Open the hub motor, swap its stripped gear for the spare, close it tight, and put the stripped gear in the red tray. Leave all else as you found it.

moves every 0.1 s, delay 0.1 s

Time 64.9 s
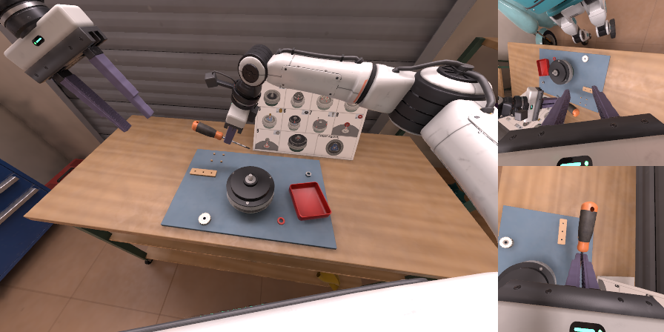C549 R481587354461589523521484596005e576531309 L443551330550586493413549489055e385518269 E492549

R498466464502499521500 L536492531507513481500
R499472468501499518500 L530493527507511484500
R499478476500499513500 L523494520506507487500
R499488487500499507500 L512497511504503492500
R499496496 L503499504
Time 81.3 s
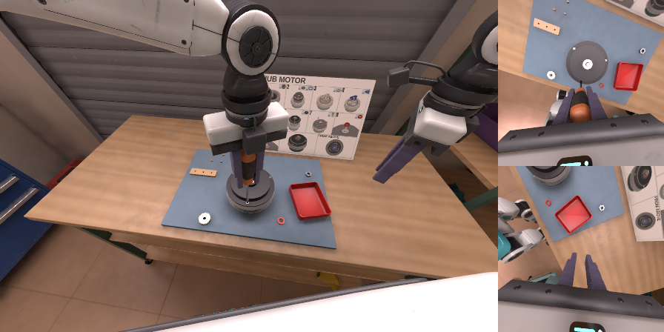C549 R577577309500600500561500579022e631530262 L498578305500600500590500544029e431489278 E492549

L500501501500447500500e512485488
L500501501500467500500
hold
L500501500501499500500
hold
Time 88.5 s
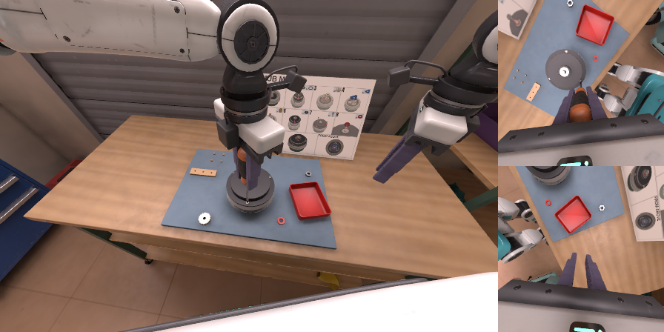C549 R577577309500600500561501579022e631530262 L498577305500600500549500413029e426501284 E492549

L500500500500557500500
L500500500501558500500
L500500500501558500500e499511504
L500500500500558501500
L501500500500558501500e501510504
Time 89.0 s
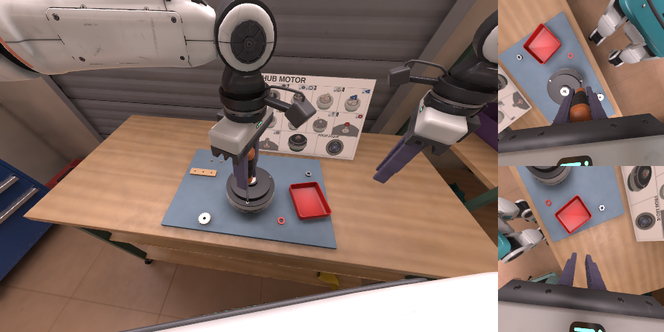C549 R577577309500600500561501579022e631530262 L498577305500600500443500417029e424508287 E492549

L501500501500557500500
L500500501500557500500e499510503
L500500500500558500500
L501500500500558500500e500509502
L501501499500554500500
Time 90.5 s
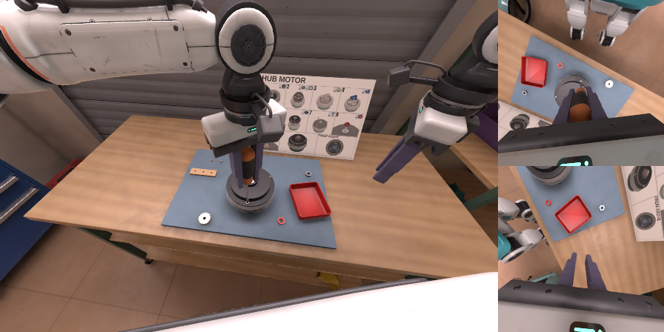C549 R577577309500600500561501579022e631530262 L498578305500600500418500443029e424511288 E492549

L500501500500443500500
L500501499500442500500e502487495
L500501499500442500500
L500501499500442500500e503486495
L500501500500442500500
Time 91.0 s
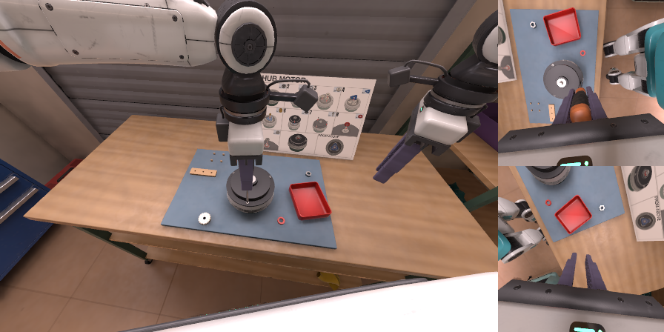C549 R577577309500600500561501579022e631530262 L498577305500600500514500401029e425504286 E492549

L500501500500443500500e505486494
L501501500500443500500
L501501500500442500500e506485493
L500501500500442500500
L500501500500442499500e507484491
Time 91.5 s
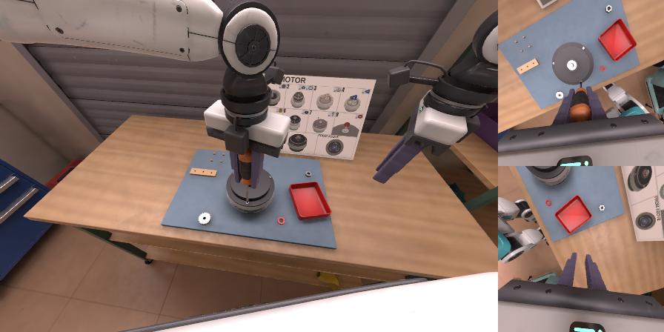C549 R577577309500600500561501579022e631530262 L498578305500600500595500469029e428496282 E492549

L500501500500442499500
L501501500500443500500e510483490
L501501500500443500500
L500501500500446500500e512484489
L500501500500467500500
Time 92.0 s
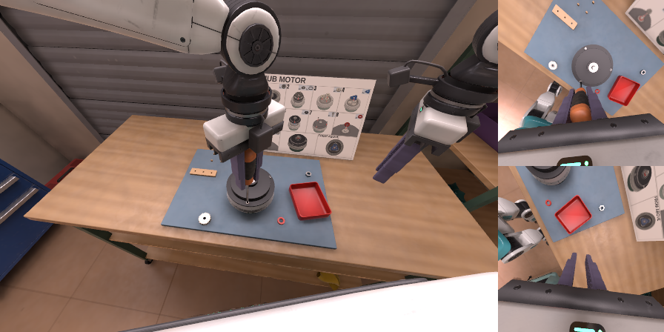C549 R576577309500600500561500579022e631530262 L498578305500600500570500571029e432487277 E492549

L500501500500489500500
hold
hold
L500499500
L500498500500505500500
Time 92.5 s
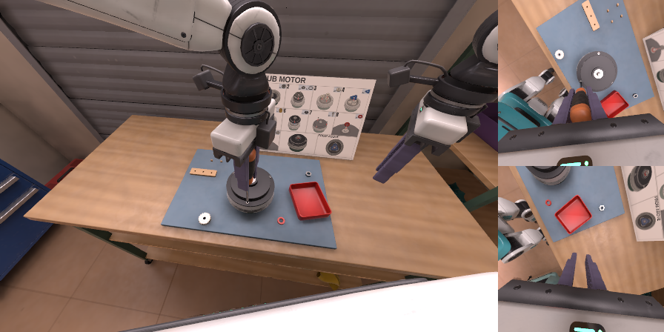C549 R577577309500600500561501579022e631530262 L498577305500600500546500589029e434484275 E492549

L500497500500525500500
L500498500500547500500e491514510
L500500500500556500500
L500500500500557501500e492516510
L500500500500558501500
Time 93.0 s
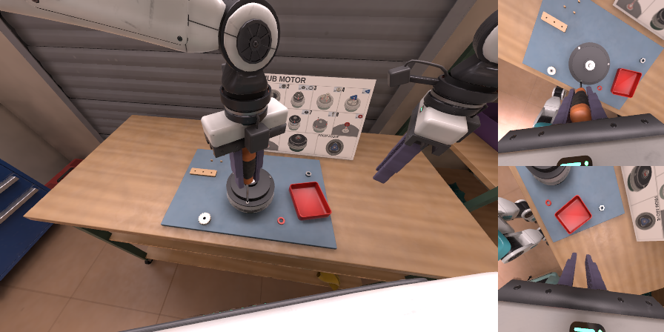C549 R577577309500600500561501579022e631530262 L498577305500600500593500537029e430489278 E492549

L500499500500558500500e493515509
L499500500500557500500
L499500500500557501500e495515507
L500500500500558501500
L500499501500558500500e496513506
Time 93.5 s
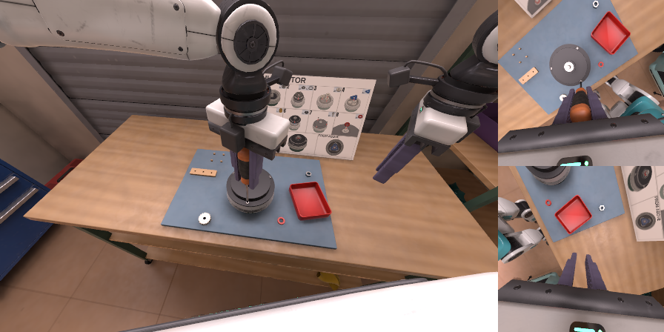C549 R577577309500600500561501579022e631529262 L498577305500600500575500434029e426498283 E492549

L500500501500557500500
L500500500500557500500e498513505
L500500500500558501500
L500500501501558500500e498511504
L500500500500558500500
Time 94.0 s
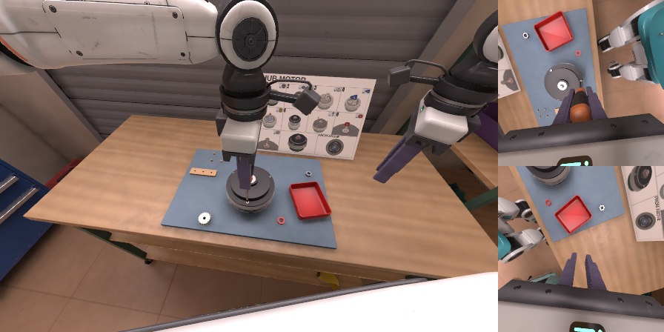C549 R577577309500600500561501579022e631530262 L498576305500600500474500404029e425506287 E492549

L500500500500558500500
L501500500500557500500e500510503
L500500500500557500500
L501500500501558500500e500509503
L501500500500558500500
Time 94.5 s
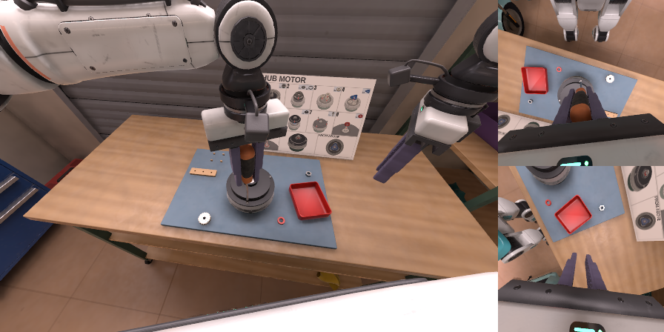C549 R576576309500600500561501579022e631530262 L498577305500600500402500481029e424512289 E492549

L500500500500558501500e501507502
L500501500500554500500
L501502500500533500500
L500502500500507500500
L500502500500477500500
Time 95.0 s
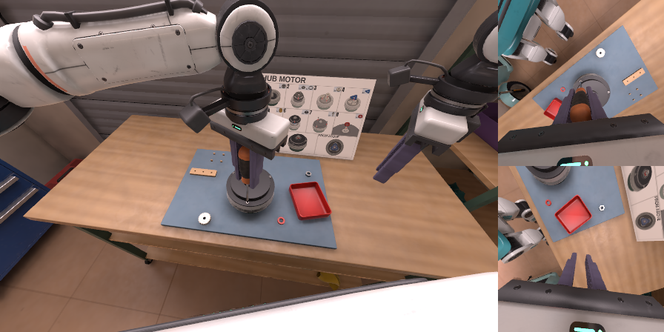C549 R577577309500600500561501579022e631530262 L498577305500600500420500560029e425517290 E492549

L499502500500453500500e499492498
L499501500500444500500
L499501500500442500500
L499501500500442500500e500489497
L500501500500442500500
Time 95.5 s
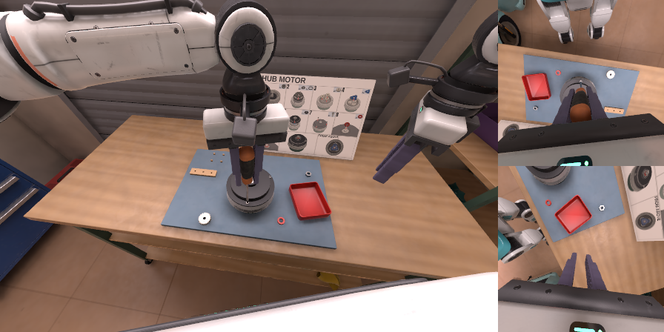C549 R577577309500600500561501579022e631530262 L498578305500600500407500463029e424513289 E492549

L500501500500443500500
L500501499500443500500e501488496
L500501499500442500500
L500501499500442500500e502487495
L500501500500442500500
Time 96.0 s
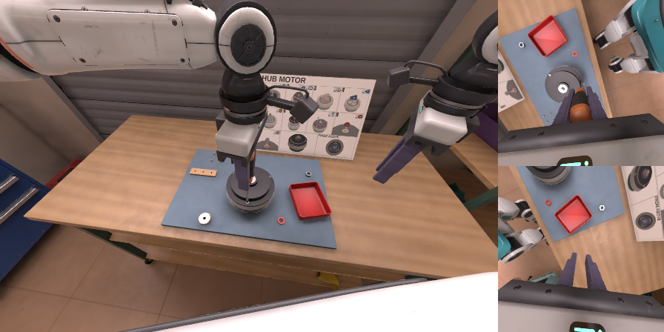C549 R577577309500600500561501579022e631530262 L498577305500600500492500400029e425506287 E492549

L500501500500442500500e503487495
L500501500500443500500
L500501500500443500500e504485494
L500501500500442500500
L501501500500442500500e506485493
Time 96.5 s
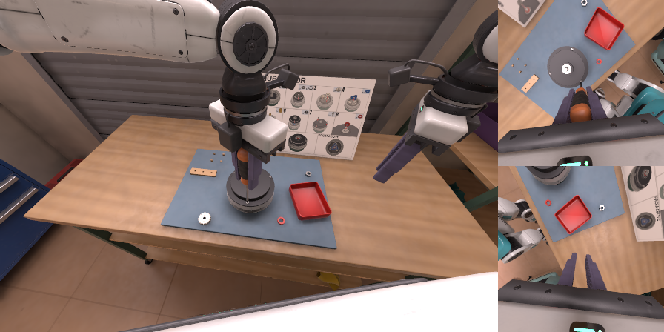C549 R576577309500600500561500579022e631530262 L498577305500600500579500439029e426500284 E492549

L501501500500442500500
L500501500500442500500e507484492
L500501500500443500500
L500501500500443500500e508484490
L500501500500442500500
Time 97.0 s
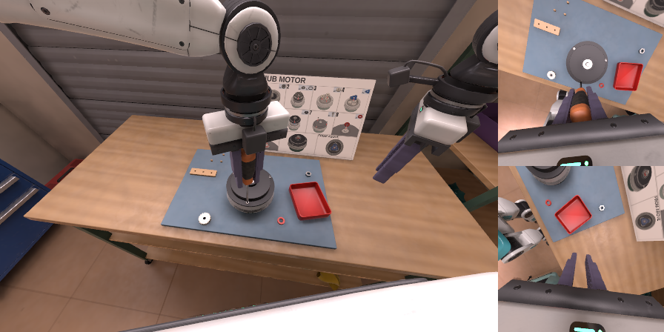C549 R577577309500600500561501579022e631530262 L498577305500600500584500554029e430490279 E492549

L500501500500446500500e511484490
L500501500500467500500
hold
hold
hold
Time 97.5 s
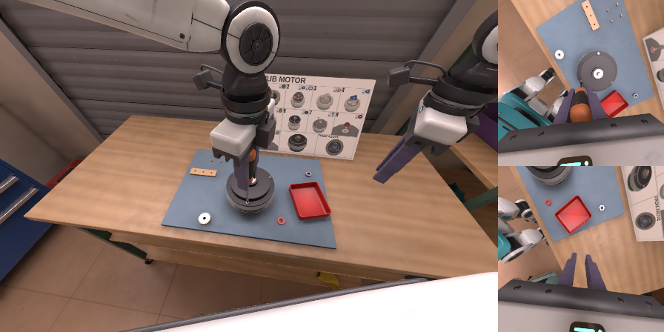C549 R577577309500600500561501579022e631530262 L498577305500600500546500589029e433485276 E492549

L500499500
L500498500500504500500
L500497500500525500500
L500498500500547500500e492513509
L499500500500556501500
L500500500500557501500e493516510
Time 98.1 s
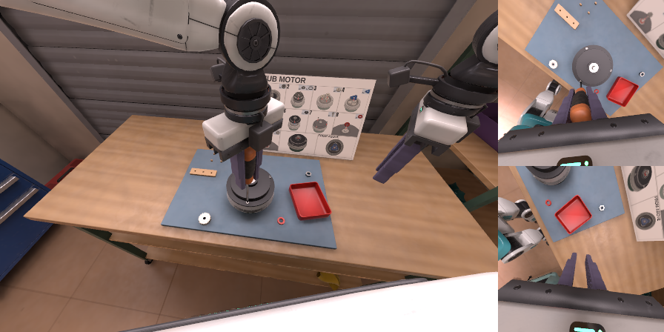C549 R577577309500600500561501579022e631530262 L498577305500600500582500557029e431488278 E492549

L500500500500558500500
L499500500500558500500e493516508
L499500500500557501500
L500499500500557501500e496514507
L500500501500558500500
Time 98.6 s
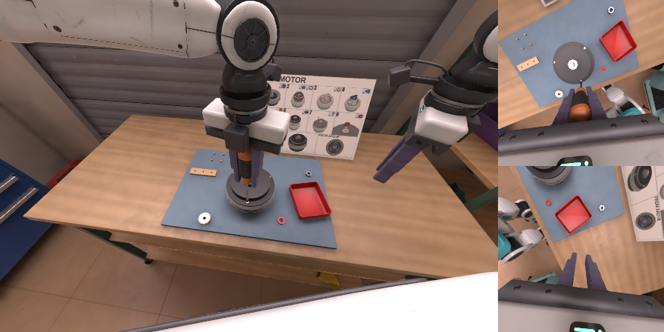C549 R577577309500600500561501579022e631530262 L498576305500600500588500452029e427497283 E492549

L499500501500558500500e496514506
L499500500500557501500
L500500500500557500500e498512505
L501500500500558500500
L500500500501558500500e499511504
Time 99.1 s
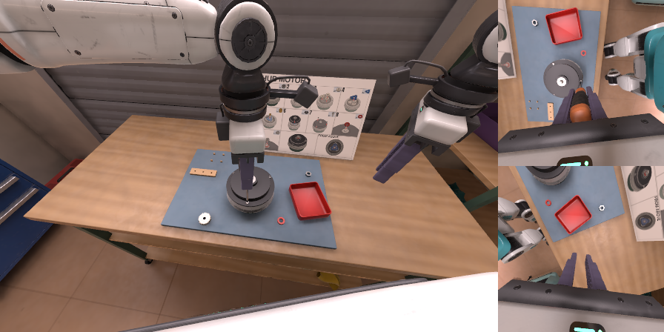C549 R576577309500600500561501579022e631530262 L497577305500600500496500400029e425506286 E492549

L500500501501558500500
L500500501500557500500e500512504
L501500500500557501500
L501500500500558500500e501509503
L501500500500558500500
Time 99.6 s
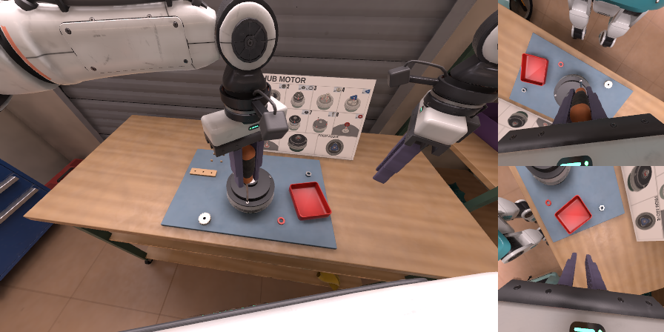C549 R577577309500600500561501579022e631530262 L498577305500600500409500460029e424512289 E492549

L500500500500558500500e500508502
L500501499500558500500
L501501500500553500500
L500501500500533500500
L500502500500507500500
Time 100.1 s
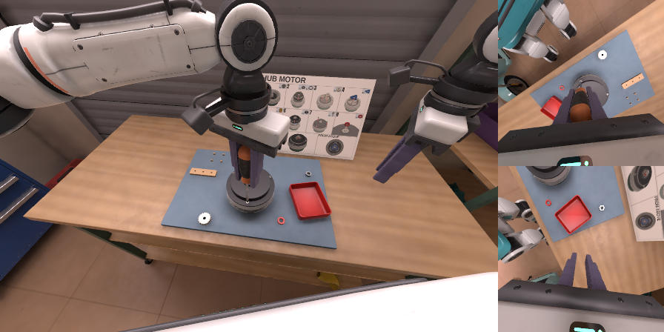C549 R577577309500600500561501579022e631530262 L498577305500600500418500558029e425518290 E492549

L500502500500477500500e500495499
L500501500500454500500
L499501500500444500500e499489497
L499501500500442500500
L499501500500442500500
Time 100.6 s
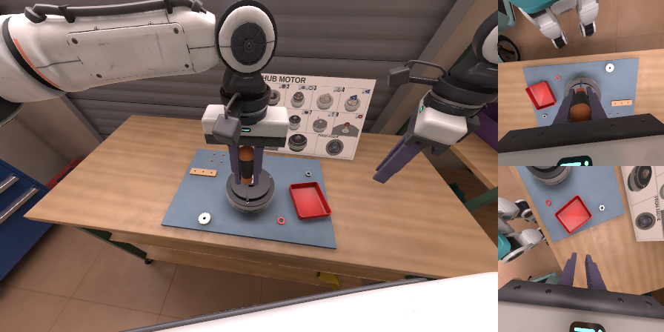C549 R576577309500600500561501579022e631530262 L498577305500600500400500496029e424515289 E492549

L499501500500442500500e500490497
L500501500500442500500
L500501500500443500500e502489497
L500501500500443500500
L500501499500442500500e501488496
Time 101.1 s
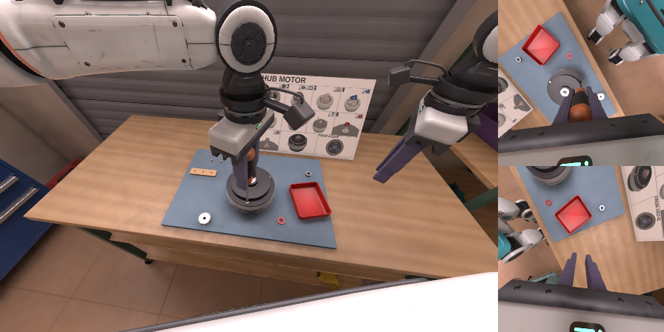C549 R577577309500600500561500579022e631530262 L498577305500600500459500409029e424510288 E492549

L500501499500442500500
L500501500500442500500e502486495
L500501500499443500500
L500501500500443500500e503486494
L501501499500442500500
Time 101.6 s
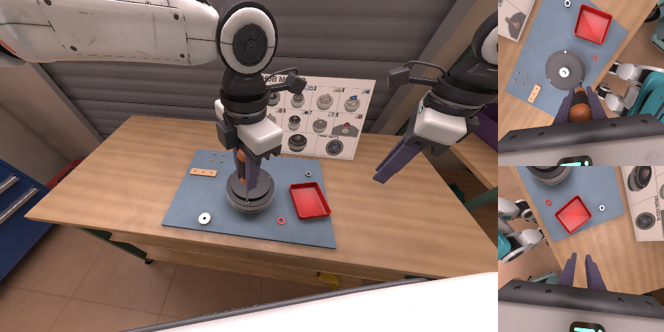C549 R577577309500600500561501579022e631530262 L498577305500600500564500423029e425503285 E492549

L501501499500442500500e505485493
L500501500500442500500
L500500500500443499500e505485492
L500500500500443499500
L501500500500442500500e509483491
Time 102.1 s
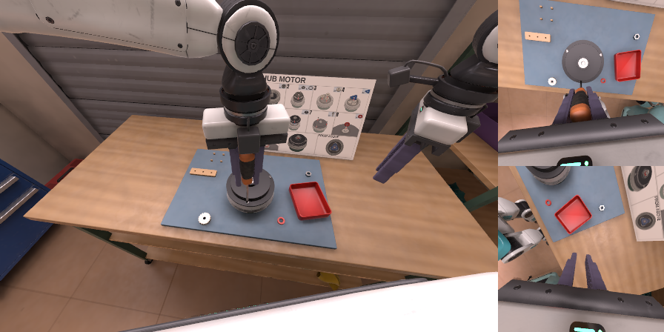C549 R577577309500600500561501579022e631530262 L498577305500600500597500523029e428494281 E492549

L501500501500442500500
L500500501500447500500e510484490
L500500500500467500500
L500500500
hold
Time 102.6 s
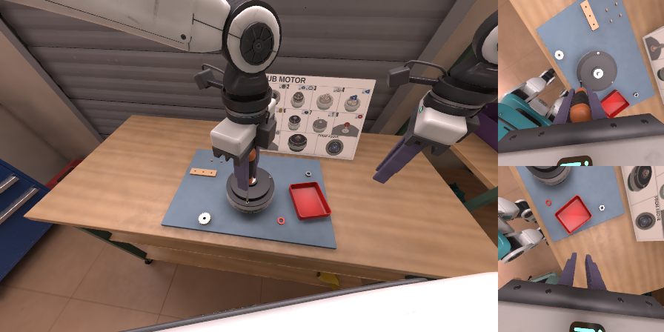C549 R577577309500600500561501579022e631530262 L498577305500600500547500589029e432486277 E492549

L500500500500500500500
hold
hold
L500492500500508500500
L499485501500519500500
L499485503500532500500
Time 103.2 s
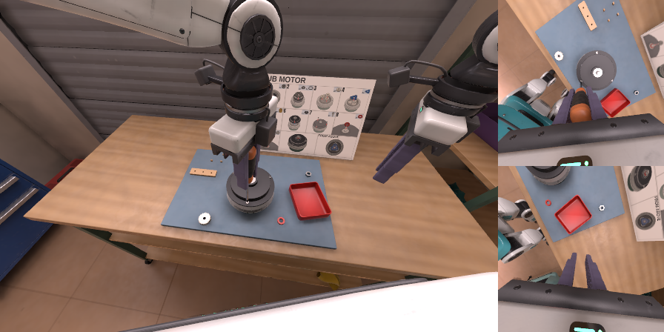C549 R576577309500600500561501579022e631530262 L498575305500600500554500584029e432486277 E492549

L498489505500542500500e493510506
L497492508500546500500e493511507
L496493509500548500500e493513508
L496495510500548500500e495514508
L496497510500548501500e496514508
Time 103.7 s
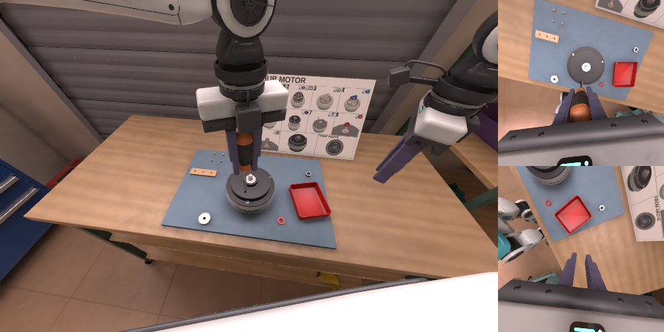C549 R577577309500600500561500579022e631530262 L496570309500600500599500516029e427492280 E492549

L496497511500548501500e497514508
L496498511500548500500e497513507
L495499511500548500500e497513506
L495499511501548500500e497512505
L496499511501548500500e498512505
